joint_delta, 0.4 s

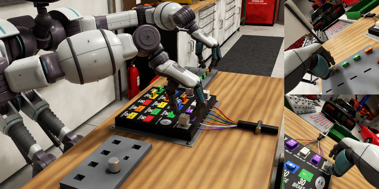R joints 129 38 -83 90 -116 72 -132, 911 -112 91, 3 0 -100, 99 13 3, 37, tips 21 29 153, 34 86 155, 9 86 155. L joints 131 74 -87 110 65 -67 47, 772 421 67, 5 1 -100, -99 -10 -5, 15, tips 21 -40 153, 34 -75 154, 9 -76 155. Torso joints 271. Base. Camera 1289 -915 525, -51 76 -39, 84 54 -4

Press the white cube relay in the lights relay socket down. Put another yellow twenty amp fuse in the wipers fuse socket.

R499478501453503490476499t500500500i500500500m500500500 L492501498502493507504499t500500499i500500500m500500500 B500500500
